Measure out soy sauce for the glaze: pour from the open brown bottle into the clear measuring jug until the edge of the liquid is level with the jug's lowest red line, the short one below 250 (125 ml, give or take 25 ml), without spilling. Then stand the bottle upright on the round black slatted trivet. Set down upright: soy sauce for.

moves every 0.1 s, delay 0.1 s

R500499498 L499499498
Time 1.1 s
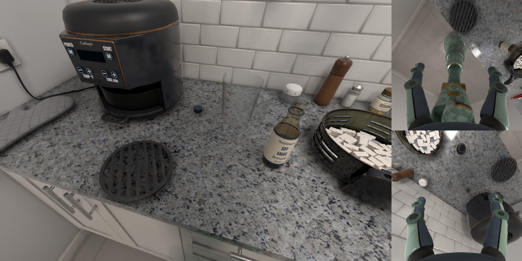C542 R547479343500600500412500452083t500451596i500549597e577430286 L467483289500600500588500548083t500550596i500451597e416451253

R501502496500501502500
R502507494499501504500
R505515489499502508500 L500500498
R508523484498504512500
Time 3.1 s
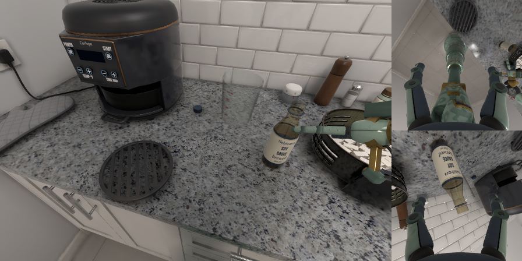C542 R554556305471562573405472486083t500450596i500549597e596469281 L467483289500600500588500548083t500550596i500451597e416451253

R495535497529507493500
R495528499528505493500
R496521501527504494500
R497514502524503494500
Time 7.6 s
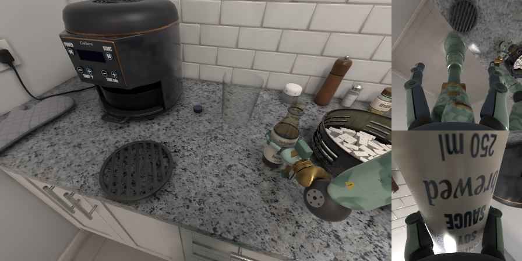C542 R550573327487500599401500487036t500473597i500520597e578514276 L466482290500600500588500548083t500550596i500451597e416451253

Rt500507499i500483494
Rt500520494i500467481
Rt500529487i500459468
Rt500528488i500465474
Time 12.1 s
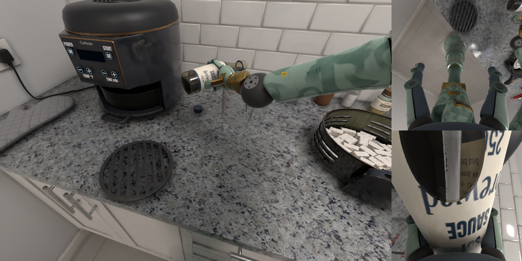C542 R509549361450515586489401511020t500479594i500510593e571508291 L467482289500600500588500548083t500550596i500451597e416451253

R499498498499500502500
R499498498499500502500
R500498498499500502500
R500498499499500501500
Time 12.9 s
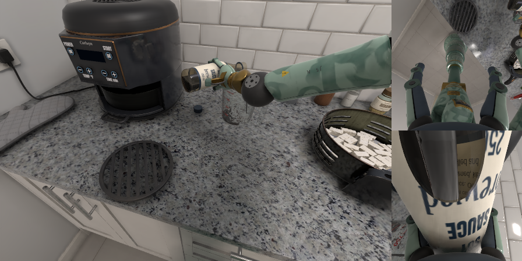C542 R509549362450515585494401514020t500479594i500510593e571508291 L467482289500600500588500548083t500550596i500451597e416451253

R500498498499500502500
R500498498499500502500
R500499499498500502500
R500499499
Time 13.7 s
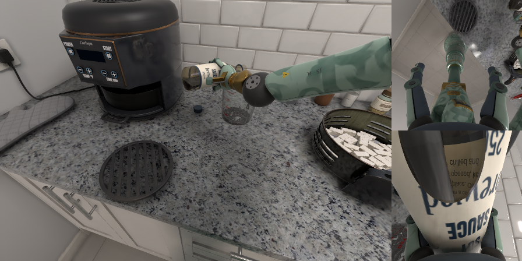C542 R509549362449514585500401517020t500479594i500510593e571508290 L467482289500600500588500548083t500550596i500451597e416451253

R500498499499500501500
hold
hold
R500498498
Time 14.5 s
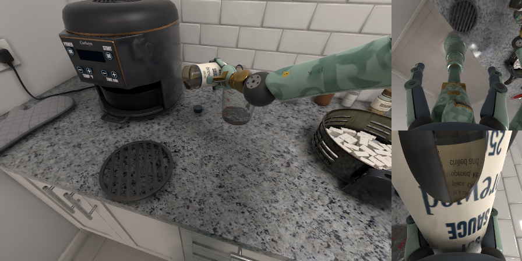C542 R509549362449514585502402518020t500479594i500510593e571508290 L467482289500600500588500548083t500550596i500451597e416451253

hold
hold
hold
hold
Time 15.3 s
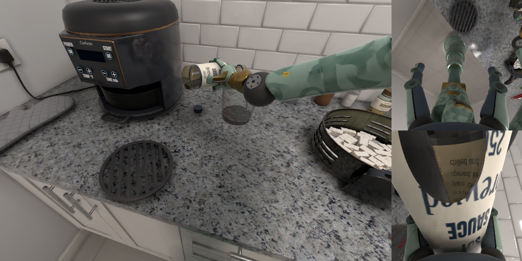C542 R509549362449514585501402517020t500479594i500510593e571508290 L467482289500600500588500548083t500550596i500451597e416451253

R498499498507500487500
R499499497508500485500
R500499498509500485500e496498504
R501499499509500485500
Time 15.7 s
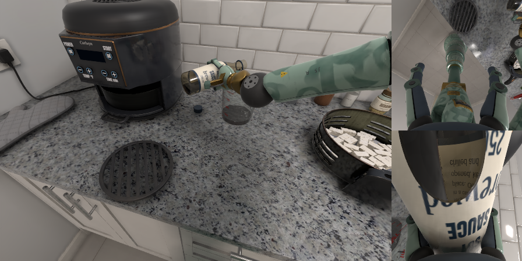C542 R508549361451515586484402508020t500479594i500510593e571508290 L467482289500600500588500548083t500550596i500451597e416451253

R501500499509500485500
R501500499507500487500
R501499499504500492500
R501499499502500496500
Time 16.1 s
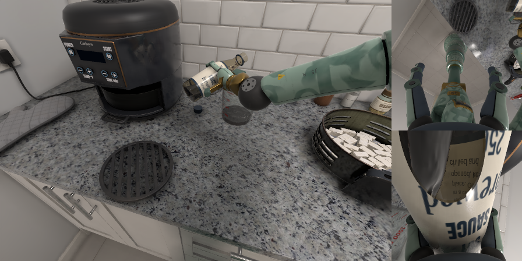C542 R509550362454514588464407496020t500479594i500510593e570508291 L467483289500600500588500548083t500550596i500451597e416451253

hold
hold
hold
hold
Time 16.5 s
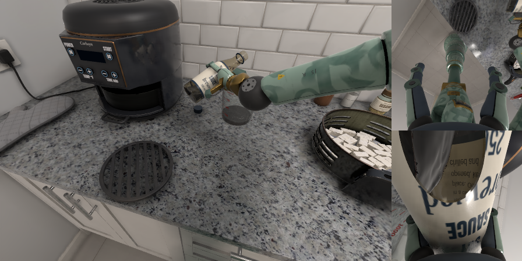C542 R509550362455514588460408494020t500479594i500510593e570508291 L467483289500600500588500548083t500550596i500451597e416451253

hold
hold
hold
hold
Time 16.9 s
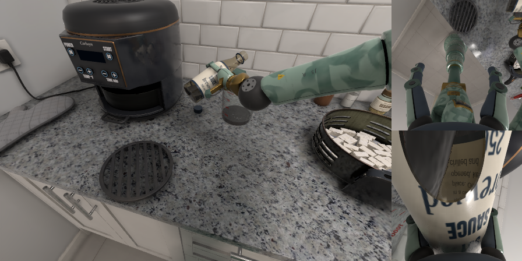C542 R509550362455514588460408494020t500479594i500510593e570508291 L467483289500600500588500548083t500550596i500451597e416451253

hold
hold
hold
hold
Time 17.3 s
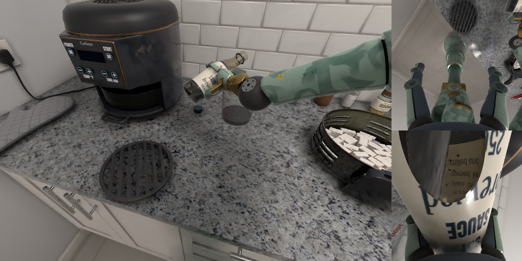C542 R509550362455514588460408494020t500479594i500510593e570508291 L467483289500600500588500548083t500550596i500451597e416451253

hold
hold
hold
hold
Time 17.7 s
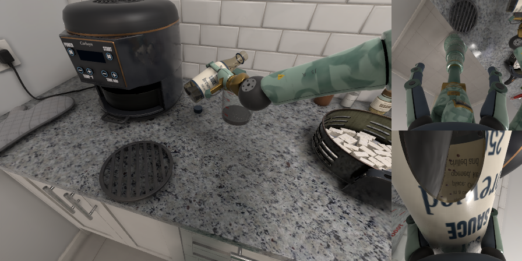C542 R509550362455514588460408494020t500479594i500510593e570508291 L467483289500600500588500548083t500550596i500451597e416451253

hold
hold
hold
hold
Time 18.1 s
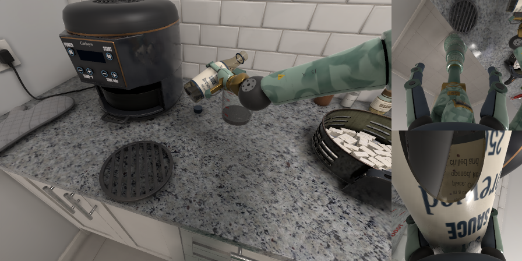C542 R509550362455514588460408494020t500479594i500510593e570508291 L467483289500600500588500548083t500550596i500451597e416451253

hold
R495498495501500498500
R490499491503500495500
R483500486506500491500
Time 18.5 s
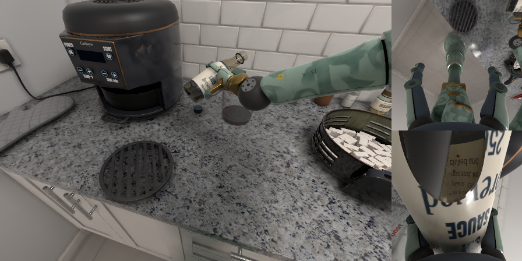C542 R509550362455514588460409493020t500479594i500510593e570508291 L467483289500600500588500548083t500550596i500451597e416451253

R477502481508499487500
R472504476512498484500
R469505473515497483500
R468505472516496483500e479514499
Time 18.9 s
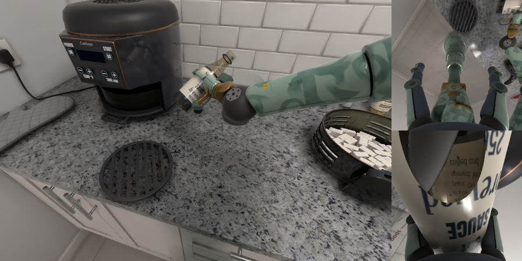C542 R500552354456511589444419482020t500479594i500510593e565512291 L467483289500600500588500548083t500550596i500451597e416451253

R469505473516494483500
R469504474517492483500
R470503474517491483500
R470501474516491484500
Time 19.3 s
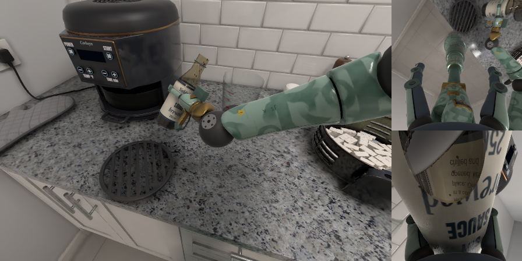C542 R485554342448500586428446456020t500479594i500510593e556519289 L467482289500600500588500548083t500550596i500451597e416451253

R470501474515490484500
R470500475514489483500
R470499475513488483500
R469500474513487483500
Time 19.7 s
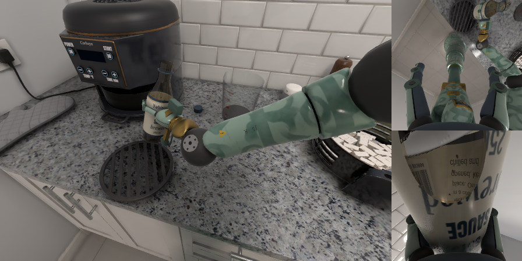C542 R473555333437496578426473438020t500479594i500510593e551521289 L467482289500600500588500548083t500550596i500451597e416451253

R468504474511487483500e482500504
R471515476507490489500e475504499
R476526480503493496500e470509492
R485526488500496499500
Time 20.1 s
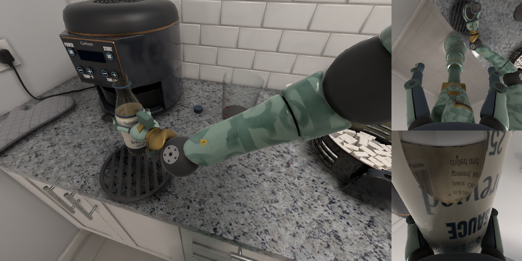C542 R460558322424500565435499424020t500479594i500510593e544522289 L467483289500600500588500548083t500550596i500451597e416451253

R495519495
R500513498
R501508499
hold
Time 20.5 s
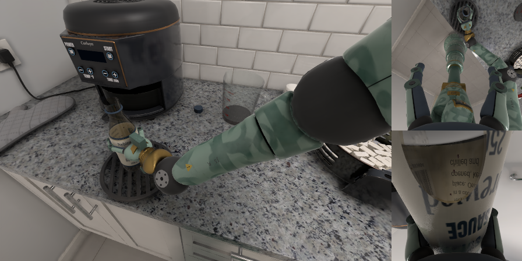C542 R459562320422500562438500422020t500479594i500510593e539519286 L470477290500600500588500548083t500550596i500451597e420445254

hold
R501501499t500522492i500472482
Rt500508498i500489496
Rt500499500i500500501
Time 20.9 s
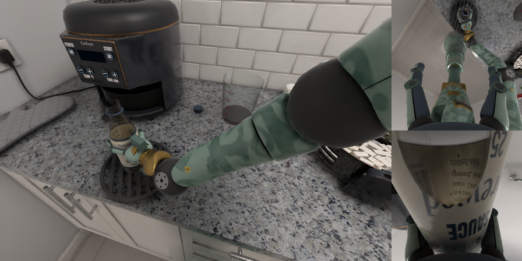C542 R456568320422500562438500422020t500479594i500510593e535525285 L467483289500600500588500548083t500550596i500451597e417451253

Rt500497500i500502500
R501500498501500500500t500496500i500503500
Rt500484501i500521502
Rt500472500i500537501
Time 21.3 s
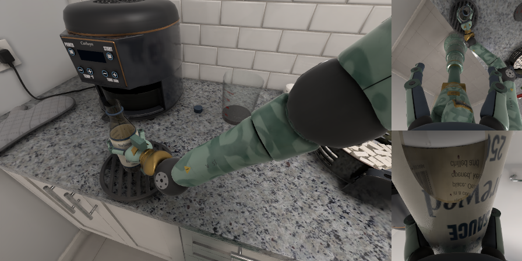C542 R456569320422500562438500422029t500474594i500514594e535525285 L466483290500600500588500548083t500550596i500451597e416451253

Rt500473498i500537499
R500499499t500487500i500520499
Rt500499501i500504500
Ri500497501
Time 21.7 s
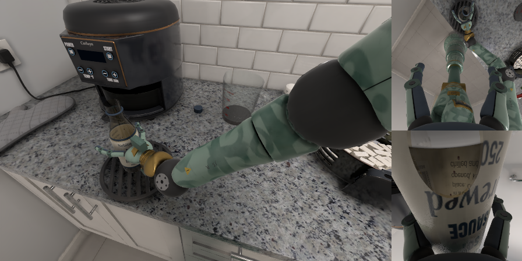C542 R456569320422500562438500422083t500447595i500550596e535525285 L467483289500600500588500548083t500550596i500451597e417451253

Rt500503501
R501499498t500502500
R505499495
R510499492
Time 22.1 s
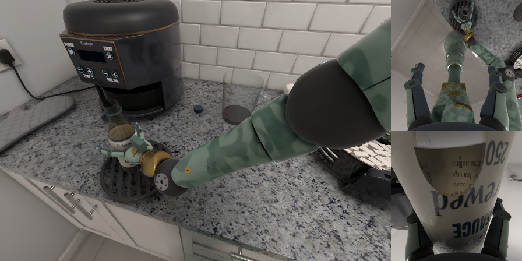C542 R456569319422500562438500422083t500451596i500547597e536525285 L467483289500600500588500548083t500550596i500451597e417451253

R516499487t500502500
R523499482
R530497476
R534494472
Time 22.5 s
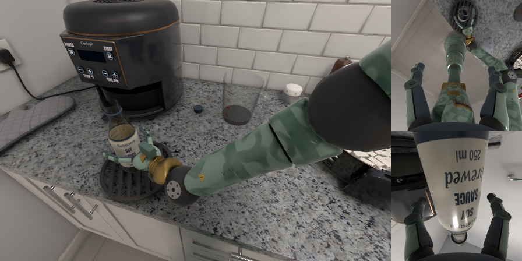C542 R462569314422500562438500422083t500452596i500547597e542525284 L467483289500600500588500548083t500550596i500451597e417451253

R534488472
R531482475
R521481482
R511484489
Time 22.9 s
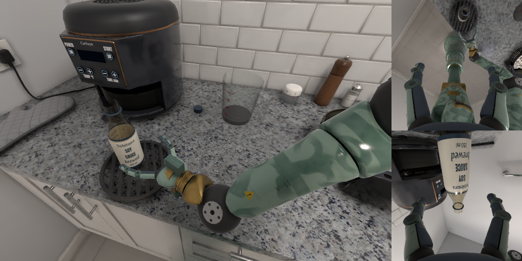C542 R476564303422500562438500422083t500453596i500547597e557523282 L467483289500600500588500548083t500550596i500451597e416451253

R505490495
hold
hold
hold
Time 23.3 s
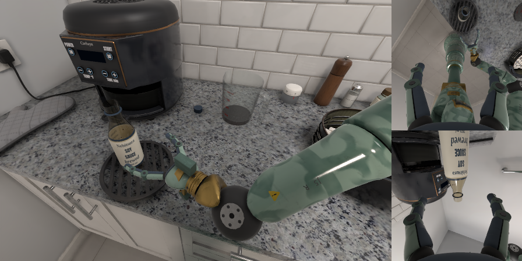C542 R479560301422500562438500422083t500453596i500547597e562521282 L466483290500600500588500548083t500550596i500451597e416451253

hold
hold
hold
hold
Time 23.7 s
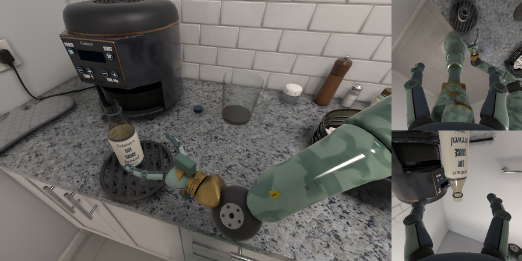C542 R479560301422500562438500422083t500453596i500547597e562521282 L467483289500600500588500548083t500550596i500451597e416451253

hold
hold
hold
hold
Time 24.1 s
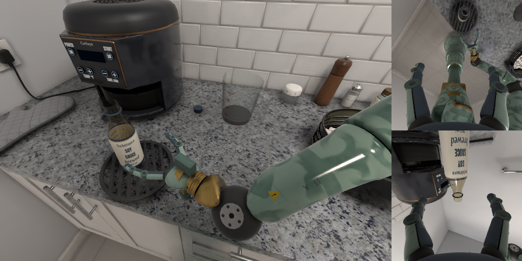C542 R479560301422500562438500422083t500453596i500547597e562521282 L467483289500600500588500548083t500550596i500451597e416451253

hold
hold
hold
hold
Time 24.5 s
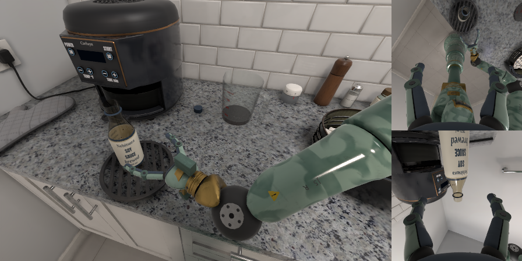C542 R479560301422500562438500422083t500453596i500547597e562521282 L467483289500600500588500548083t500550596i500451597e416451253

done
